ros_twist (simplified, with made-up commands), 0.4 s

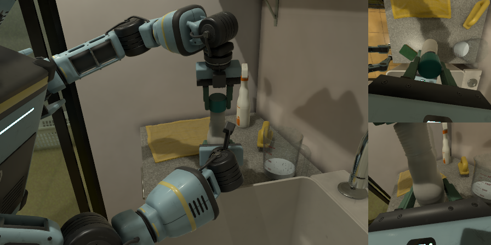R 587 236 152, 4 98 -21, 100 -4 0, 64. L 586 234 279, 1 21 -98, 100 -2 0, 48. Camera 510 -467 555, -3 91 -42, 100 0 -6

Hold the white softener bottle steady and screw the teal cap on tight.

right_twist: {linear: {x: 0.000, y: 0.000, z: 0.000}, angular: {x: 0.00, y: 0.00, z: 0.00}}
right_gripper: {position: 0.059}
left_twist: {linear: {x: 0.000, y: 0.015, z: -0.009}, angular: {x: 0.00, y: 0.00, z: 0.00}}
left_gripper: {position: 0.045}
